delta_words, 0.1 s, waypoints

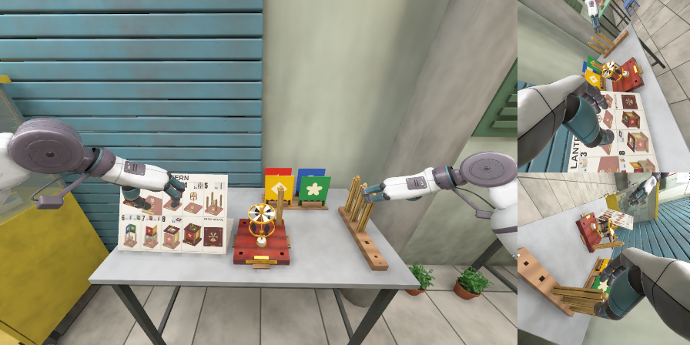R 423 367 493, 2 74 67, -100 1 3, 49, tips 21 23 153, 33 92 155, 9 92 155. L -287 316 400, -14 92 37, -93 0 -36, 50, tips 21 -23 153, 34 -93 155, 9 -94 155. Base. Head 0 29. Camera 587, 0 48 88, 100 0 0

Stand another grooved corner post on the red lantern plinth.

R left 1 down 31 away 18 close 13t500507500i500493500m500493500 L near 1 open 1t500501500 B500500500 E497501
